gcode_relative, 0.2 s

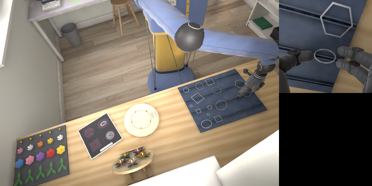R 630 361 806, -1 0 -100, -40 92 1, 48, tips 0 -36 159, 15 34 161, -15 34 160. Base. Camera 1193 -225 1848, -53 -7 -84, 7 99 -13

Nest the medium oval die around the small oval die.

G91 G1 X0.2 Y0.0 Z-5.3 A0.0 B0.0 C0.0 S47.7
